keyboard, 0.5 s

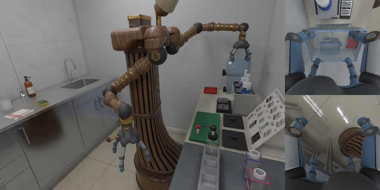R -124 638 723, 0 100 0, 37 0 93, 195, tips 0 -110 179, 109 0 179, 0 109 179, -109 0 179. L 904 300 1516, 0 100 0, -94 0 -35, 138, tips 0 80 179, 80 -4 179, 6 -78 179, -77 11 179. Base. Camera 695, -3 36 93, 100 9 0

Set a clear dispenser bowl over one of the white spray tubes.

L> a17 r95 s39 z58 thumb 0 2 -1 index 4 4 -2 middle -3 -7 -4 ring -5 -6 -3
